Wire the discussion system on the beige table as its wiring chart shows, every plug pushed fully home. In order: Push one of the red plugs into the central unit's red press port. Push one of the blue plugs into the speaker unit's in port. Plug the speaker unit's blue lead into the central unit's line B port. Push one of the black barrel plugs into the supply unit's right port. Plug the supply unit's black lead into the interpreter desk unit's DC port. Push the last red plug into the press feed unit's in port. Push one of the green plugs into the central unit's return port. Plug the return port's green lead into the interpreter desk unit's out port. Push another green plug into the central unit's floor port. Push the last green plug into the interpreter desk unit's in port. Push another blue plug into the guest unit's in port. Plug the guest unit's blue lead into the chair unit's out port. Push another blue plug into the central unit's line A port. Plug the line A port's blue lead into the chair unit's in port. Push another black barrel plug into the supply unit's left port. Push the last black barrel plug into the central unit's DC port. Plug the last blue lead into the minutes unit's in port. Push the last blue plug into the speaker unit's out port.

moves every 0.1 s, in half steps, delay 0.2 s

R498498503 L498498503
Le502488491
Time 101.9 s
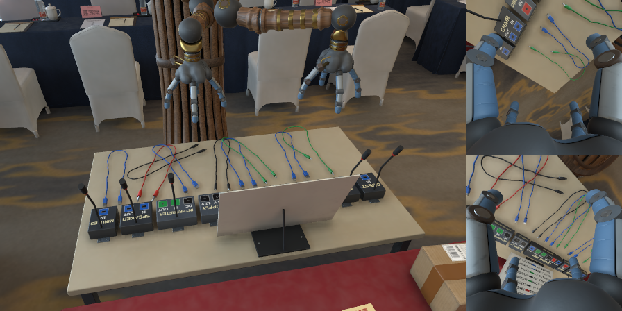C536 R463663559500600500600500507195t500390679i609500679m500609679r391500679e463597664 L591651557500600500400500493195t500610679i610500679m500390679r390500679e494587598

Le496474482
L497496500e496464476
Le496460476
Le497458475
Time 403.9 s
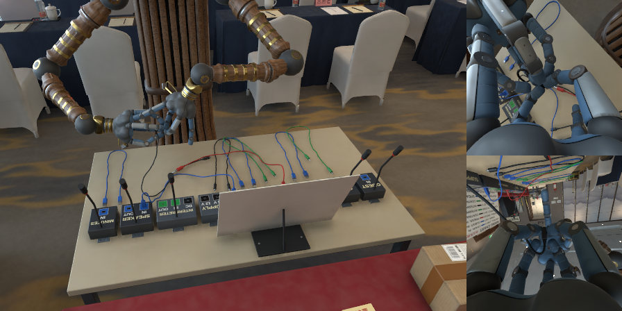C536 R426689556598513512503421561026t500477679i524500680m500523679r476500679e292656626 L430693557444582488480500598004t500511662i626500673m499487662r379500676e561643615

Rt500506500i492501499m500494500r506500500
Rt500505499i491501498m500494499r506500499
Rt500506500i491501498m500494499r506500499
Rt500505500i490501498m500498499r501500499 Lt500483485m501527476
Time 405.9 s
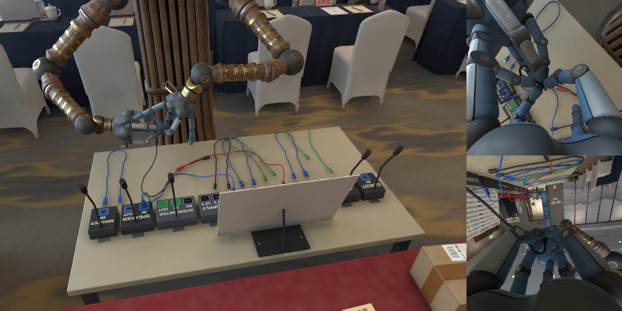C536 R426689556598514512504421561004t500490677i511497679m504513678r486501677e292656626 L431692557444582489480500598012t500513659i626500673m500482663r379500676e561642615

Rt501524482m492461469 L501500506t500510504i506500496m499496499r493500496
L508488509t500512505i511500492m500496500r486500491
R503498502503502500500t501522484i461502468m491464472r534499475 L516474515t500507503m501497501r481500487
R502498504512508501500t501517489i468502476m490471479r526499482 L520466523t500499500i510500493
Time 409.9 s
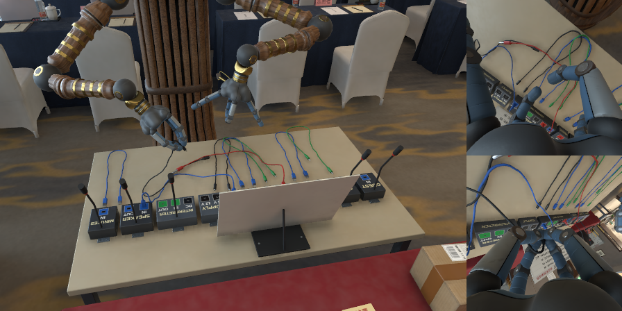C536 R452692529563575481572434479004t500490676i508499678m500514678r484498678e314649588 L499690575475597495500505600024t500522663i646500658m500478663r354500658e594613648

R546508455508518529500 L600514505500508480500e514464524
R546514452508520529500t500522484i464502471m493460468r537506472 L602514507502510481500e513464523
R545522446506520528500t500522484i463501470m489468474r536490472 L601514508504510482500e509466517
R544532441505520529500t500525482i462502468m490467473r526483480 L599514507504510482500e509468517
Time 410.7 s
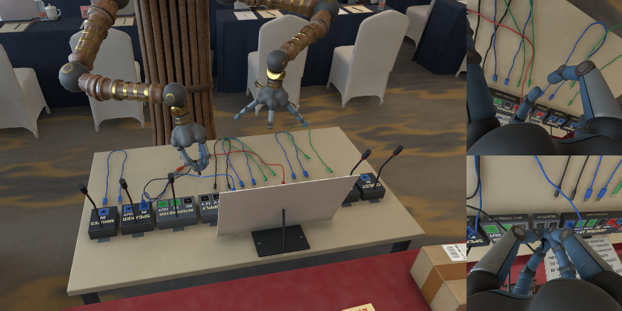C536 R469702506522595480582471451001t500488678i509497678m511509675r497513671e353635559 L541697577498600500514500599024t500522663i646500658m500478663r354500658e600600659

R510536467m495493499r504493501
R501522483t500514492i482502489m498481488r518498489
Rt500524485i467501477m499466475r532500476
Rt500505500i495501500m499492500r506501501
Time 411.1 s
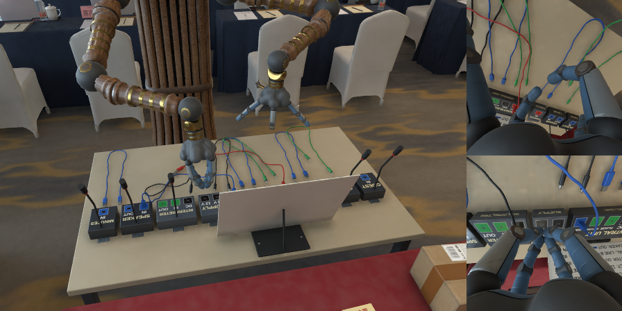C536 R473711497512597480581478446004t500486679i511499679m501510680r491499680e370633557 L541697577500600500515500599024t500522663i646500658m500478663r354500658e600599659

Ri496501501 L499498502
Rt500505500i496501500m499496498r503500499
Rt500510495i487501493m499485490r513500490
Rt500508496i490501495m499489492r509500493
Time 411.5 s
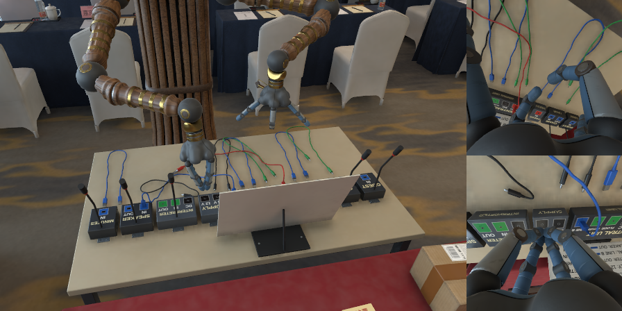C536 R473711497513597479581478446005t500486681i511499681m501511684r491500683e370633557 L541697577500600500515500599024t500522663i646500658m500478663r354500658e600599659

Rt500507496i491501495
Rm499490494r508499495
Rt500506496i492501495
R494482508t500504497i494501496m499492495r506499496
R488450519501496498500t500496498i504501498m499501497r497499498
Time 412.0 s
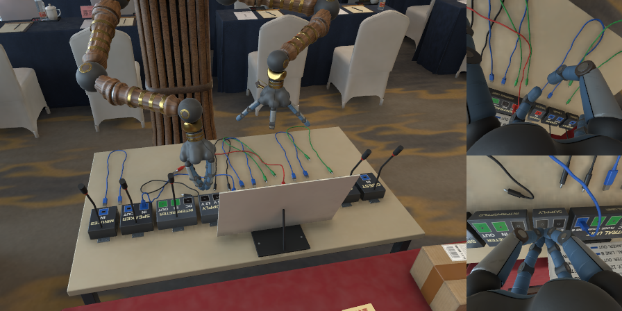C536 R473711497513597479581478446004t500488681i509500681m500512682r490500681e370633557 L541697577500600500515500599024t500522663i646500658m500478663r354500658e600599659

R477430533501488496500t500486499i516501499m499515499r485499498
R464434548502478491500t500483501i519501499m499520500r481499499e430490501
R456442562501472488500t500488500m499515499e416496510
R451448568500470487500m500507499e411504519
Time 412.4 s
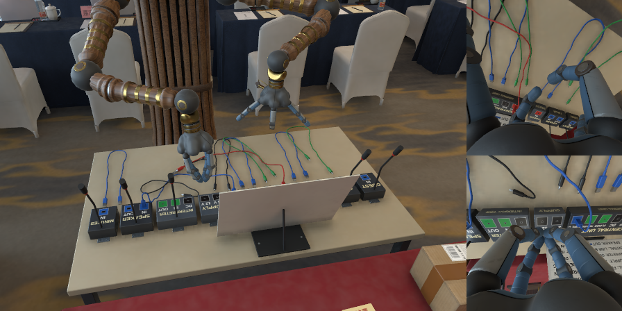C536 R470701503516597480584476452020t500479679i517500678m500519680r483499678e359631557 L541697577500600500515500599024t500522663i646500658m500478663r354500658e600599659

R448456569500468487500m500501499r497500500e411510526 L481500492500502500500
R442464561501468486500e411512532 L443502475500504500500
R436472549501468486500i500499500m501499500r500501500 L413504459500506500500
R429482535498468486500t500501500 L403504454500508497500
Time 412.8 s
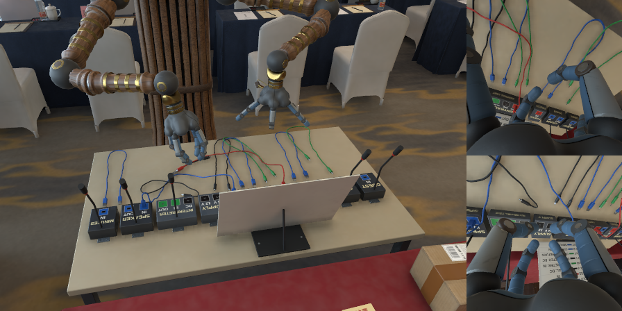C536 R460690517530594484590467472039t500471679i529501679m499529679r471499679e337633563 L538697576499600500516500599024t500522663i646500658m500478663r354500658e598600654

R422490528498468486500 L402504456498508499500e460520402
R419492522497468485500 L403504459500506500500e456516404
R415494520495468483500 L405504458500506500500e451520408
R415496520495470483500 L405504458499508502500e445520411
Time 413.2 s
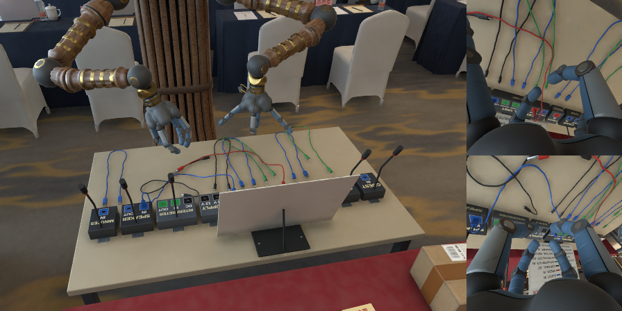C536 R447686524541591490590458492037t500471679i529500679m500529679r471500679e322635571 L520698567500600500520500598024t500522663i646500658m500478663r354500658e592604638

R417496518494470482500 L405504458499508502500e440516412
R418496517492470484500 L407504457498508499500
R420496518491472483500 L407504457497508500500
R421496519491472483500 L405506458499506502500
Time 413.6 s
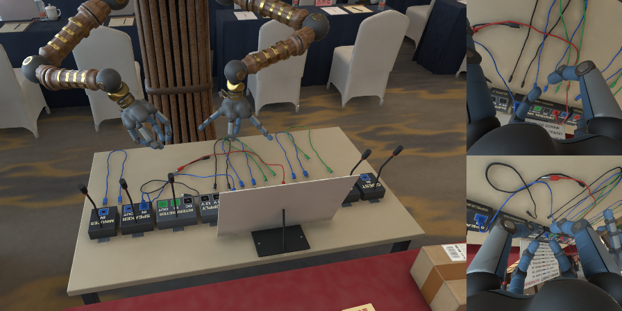C536 R427685529556583497582446518037t500472679i529500679m500529679r471500679e301640591 L496699556500600501526499596024t500522663i646500658m500478663r354500658e577608613

R420496518491474483500e460514567 L405504458499506502500e425512428
R420496518489474481500e466514565 L408504458497508500500e422506431
R420496518488474480500e475518564 L408504458497508500500e420508437
R421496519488474480500 L407504460499508502500e416510442
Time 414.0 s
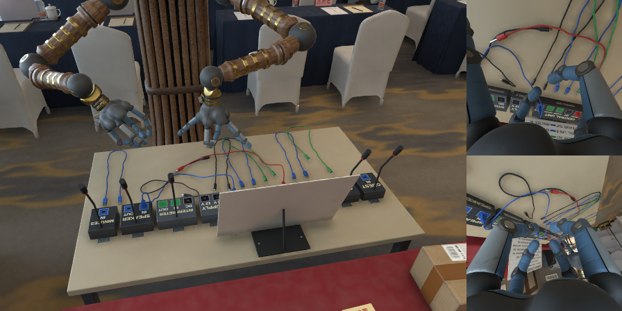C536 R409684533567575503568438539037t500472679i529500679m500529679r471500679e291644609 L475701546500600501531499595024t500522663i646500658m500478663r354500658e560611597

R422496518486476482500 L410506459499508502500e417508447
R422496518485476480500 L411508461497506500500e413510452
R422496518485476480500 L417514463497506500500e415512459
R424496519485478480500 L431526468499506502500e427516470
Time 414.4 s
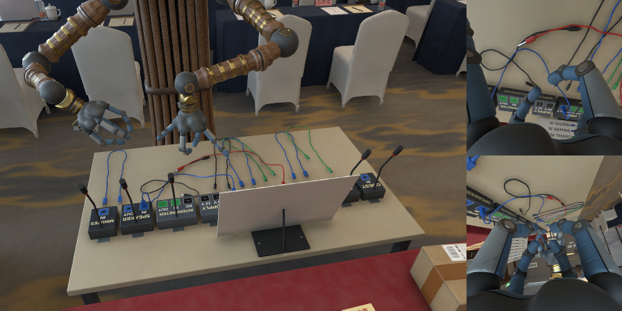C536 R394683536575566508552434555037t500472679i529500679m500529679r471500679e287647620 L457702537500600501536499593024t500522663i646500658m500478663r354500658e546612587

R424494519485478480500 L453530478
R424494519483478479500 L482516491
R439498516486482482500
R473498509
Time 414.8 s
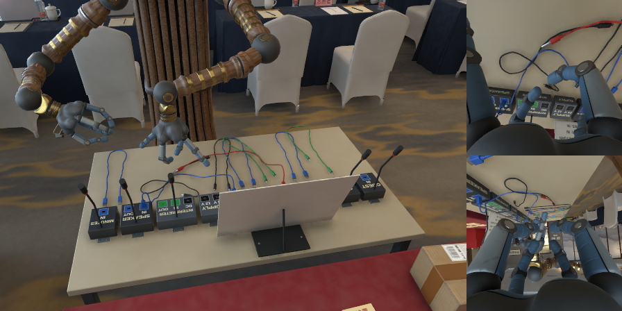C536 R374682541584553514528436572037t500472679i529500679m500528679r471500679e287653632 L440708530500600501540499592024t500522663i646500658m500478663r354500658e529616580

hold
R503498502
hold
L500498503
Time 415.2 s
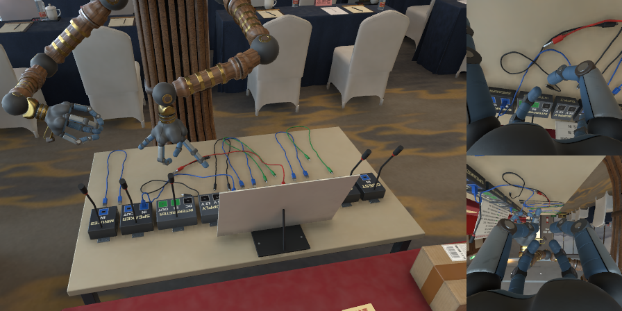C536 R368681542586548517519438576037t500472679i529500679m500528679r471500679e287654633 L441708530500600500540500592024t500522663i646500658m500478663r354500658e529616580

hold
R505498504 L503498505
hold
L503498502
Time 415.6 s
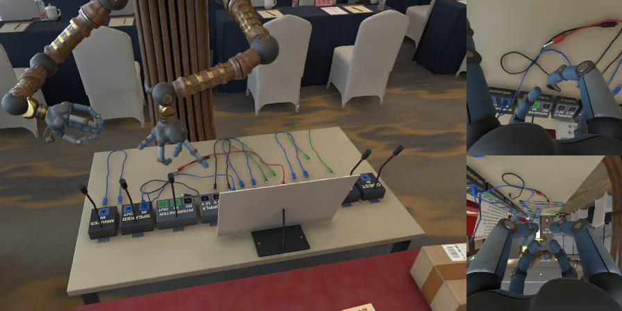C536 R368681542586548517520438576037t500472679i529500679m500528679r471500679e287653633 L441708530500600500540500592024t500522663i646500658m500478663r354500658e530616581

hold
hold
L523510480498496499500t500498500m500502500
R503498502 L545524459498490499500t500498499m500502499
L548536459500490500500t500495496i495500504m500508495r503500502
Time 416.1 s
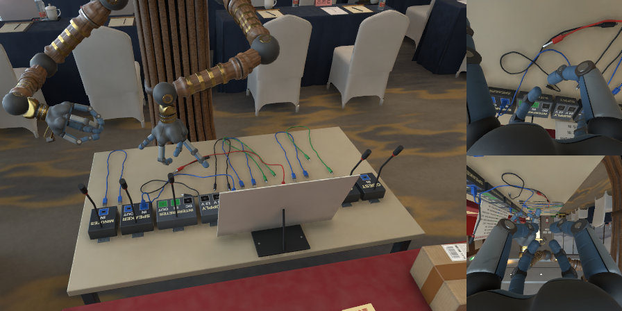C536 R368682542586548517520438576037t500472679i529500679m500528679r471500679e287653633 L441708529500600500540500592024t500522663i646500658m500478663r354500658e530616581

L535546472499494502500t500499499i500500499m500501499r500499500e496518505
L520560485t500496498i497500503m500505497r503500502
L508566493t500494497i494500505m500508495r508500506
L503564500t500501502i502500499m500498503r498500499
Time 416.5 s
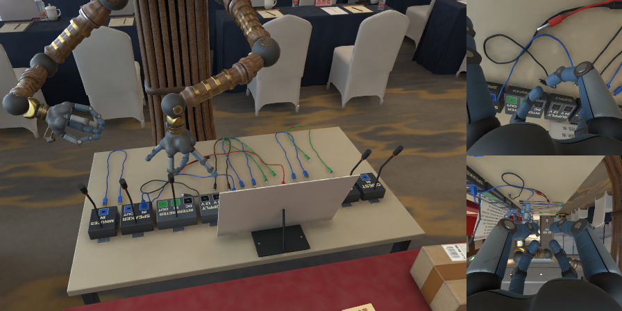C536 R369682542586548517520438576037t500472679i529500679m500528679r471500679e287653633 L450716521500600500534500594015t500518660i643500660m500483660r356500659e531619582

L503556502t500501502i502500498m500499502r497500498
L502546504t500504504i505500496m500494505r494500495e482520501
L500536503i502500498r498500498
L500518503i504500496
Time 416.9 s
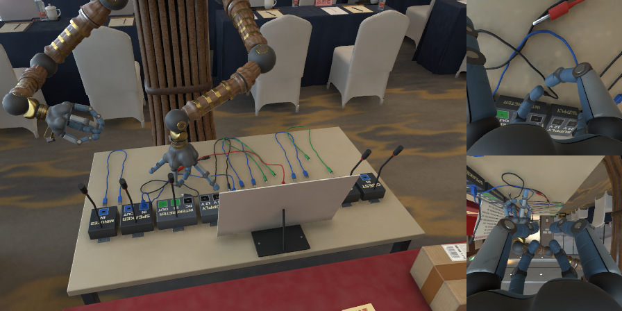C536 R369682542586548517520438576037t500472679i529500679m500528679r471500679e287654633 L451732520500600500534500594013t500517662i643500660m500484661r355500659e526627584

L500504503r496500497
hold
Lt500497500i503500497m500503500r497500497
Lt500494500m500505500
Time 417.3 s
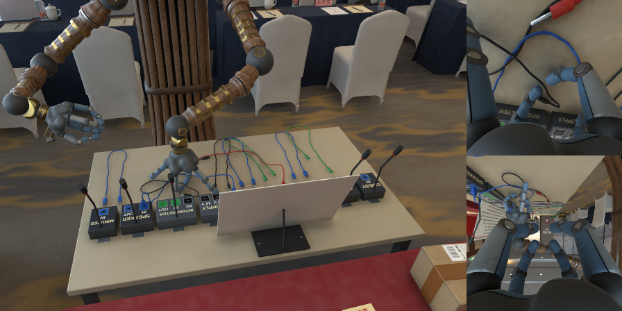C536 R369682542586548517520438576037t500472679i529500679m500528679r471500679e287654633 L450735520500600500534500594017t500519663i643500660m500482663r355500659e526629584

Lm500505500
Lt500494500m500505500
Lt500495500m500505500
Lt500495500m500505500
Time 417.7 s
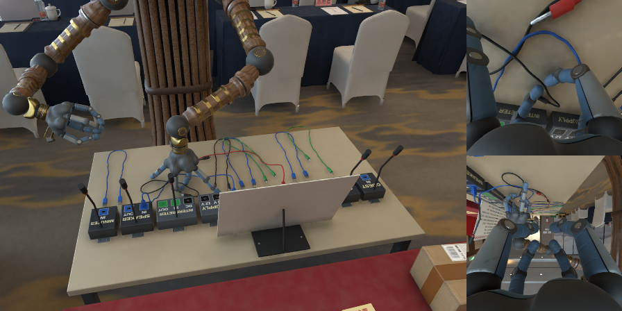C536 R369682542586548517520438576037t500472679i529500679m500528679r471500679e287654633 L451735520500600500534500594007t500513663i642500661m500486663r354500657e526629584

L500496503t500494499m500506499
L501480506t500494499m500507500
L498462509500498500500t500496496m501506495r501500501
L493458515500492500500t500490491i501500499m501515488r506500505
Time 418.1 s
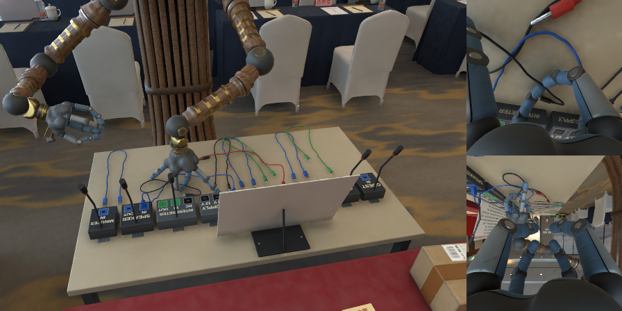C536 R369682542586548517520438576037t500472679i529500679m500528679r471500679e287654633 L450735520500600500534500594001t500509665i642500661m499489665r354500657e526628584

L487464526502486501500t500484486i497500503m501522481r507500506
L483476535502476501500t500484487i493500505m501523481r508500506
L481488541500470500500i492500506r508500506e502502501
L482508539500474500500i492500506r508500506
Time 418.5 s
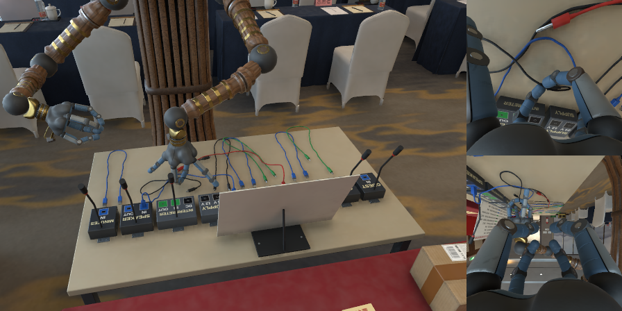C536 R369682542586548517520438576037t500472679i529500679m500528679r471500679e287654633 L448727524500600500526500597000t500508664i639500663m500490664r359500662e529626585

L485524532500482500500i492500505r508500505
L489538524502488501500i494500504r508500505
L492542517500494500500i499500501m500522482r507500504
L497528508t500490491i506500496m500516487r499500500
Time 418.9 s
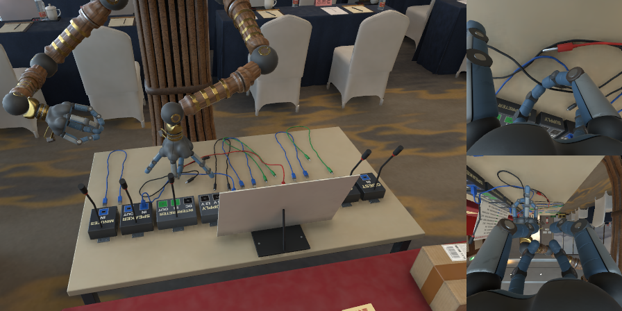C536 R369682542586548517520438576037t500472679i529500679m500528679r471500679e287654633 L444730532500600500508500600000t500508664i629500671m500490664r369500669e529630586

L499508504500500500500t500501496i510500492m500503495r489500493
Lt500508499i513500490m500495499r485500489
Lt500508499i511500491m501493499r486500489
Lt500507501i509500493m501492501
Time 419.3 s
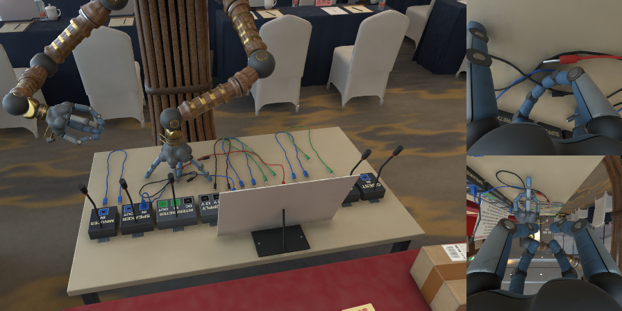C536 R369682542586548517520438576037t500472679i529500679m500528679r471500679e287654633 L443735533500600500507500600000t500510663i635500667m499490662r365500667e527632587

Lt500502500m500496501
Lm500499501
L500492503t500503500m500497500
L500454503t500505500m500495500e507474491
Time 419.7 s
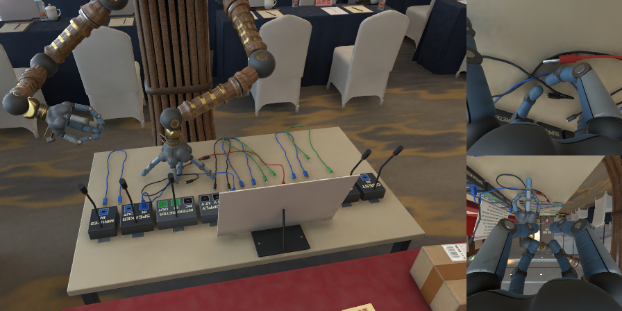C536 R369682542586548517520438576037t500472679i529500679m500528679r471500679e287654633 L443735533500600500507500600015t500517663i645500658m500483663r355500658e528632587

L502412501e517454485
L502400501e518452486
L500408503m500499500e511458489
L502428501503510500500e506464489
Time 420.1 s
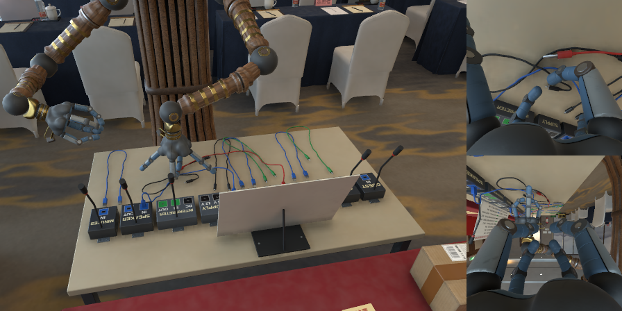C536 R369682542586548517520438576037t500472679i529500679m500528679r471500679e287654633 L443722533500600499507501600023t500522663i646500658m500479663r354500658e532625585

L501450498503520500500e500470490
L500480500500528500500e495482491
L500498497500534500500
L502508497500536500500
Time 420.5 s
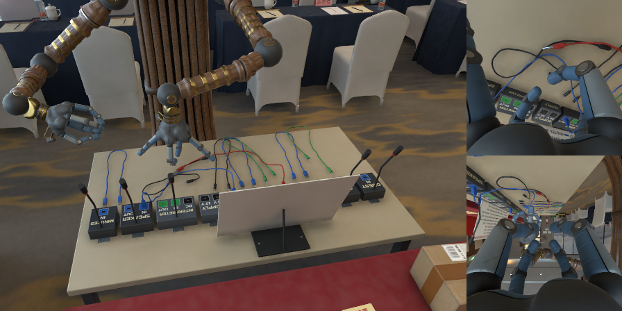C536 R369682542586548517520438576037t500472679i529500679m500528679r471500679e287653633 L443709533500600500514500599024t500522663i646500658m500478663r354500658e533619583

L502510497500536500500
L501512498500536500500
L500512497500536500500
L501510496500536500500e489494494
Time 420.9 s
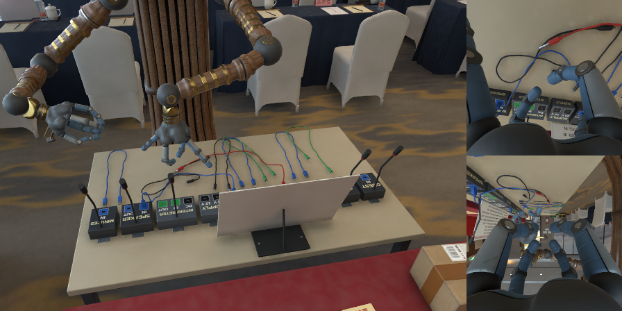C536 R369682542586548517520438576037t500472679i529500679m500528679r471500679e287654633 L443710532500600500541500591024t500522663i646500658m500478663r354500658e532617582

L501510498500536500500e488494493
L501510498500536500500e491496495
L502510497499536502500e491498495
L502508497499536502500
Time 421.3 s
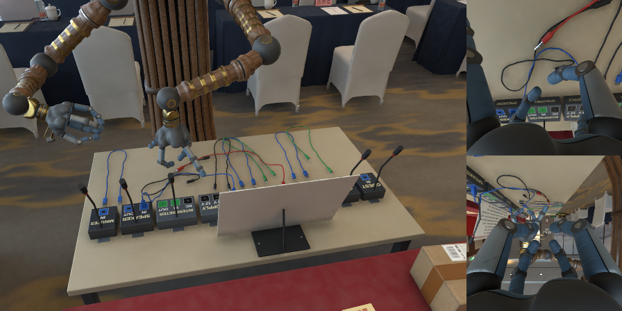C536 R369682542586548517520438576037t500472679i529500679m500528679r471500679e287653633 L443714531500600500567499574024t500522663i646500658m500478663r354500658e530616581

L502510497500536500500
L500510497498536499500
L500510497498536499500
L502510497500536500500
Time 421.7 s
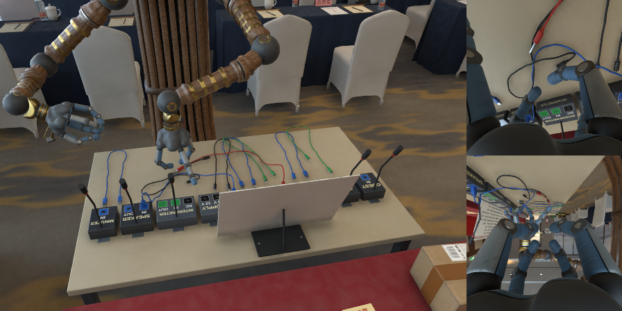C536 R369682542586548517520438576037t500472679i529500679m500528679r471500679e287653633 L443716530500600500584500555024t500522663i646500658m500478663r354500658e530616581

L502510497500534500500e491496495
L501510498499534502500e488496493
L500508497499536502500
L501504498500536500500
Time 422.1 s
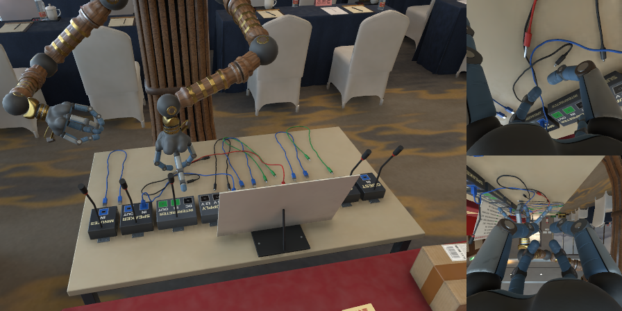C536 R369682542586548517520438576037t500472679i529500679m500528679r471500679e287653633 L443719528500600500597500526024t500522663i646500658m500478663r354500658e528615580

L502498497500536500500
L501492496500536500500
L500488497500536500500e492486494
L501486498500536500500e495482493
